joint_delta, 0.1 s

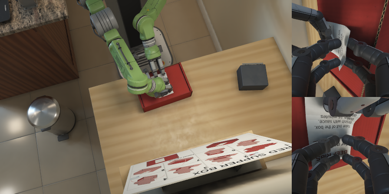R joints -9 13 67 13 65 -112 -49, 580 3 99, -4 48 -88, -9 87 48, 3, tips 18 -8 145, 18 11 147, -18 10 147, -18 -9 146. L joints -41 -38 65 78 -10 -80 66, 506 -2 111, 76 1 -64, -64 0 -76, 6, tips 19 16 146, 18 -6 143, -18 -7 143, -18 12 146. Torso joints 765. Base. Camera 948 -125 1253, -30 2 -95, 31 95 -8

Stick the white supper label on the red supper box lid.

R500499483502490512487523t498476506i500500500m500500500r500476506 L487482508517500484512506t500501500i500495501m500495502r500501499 B500500500
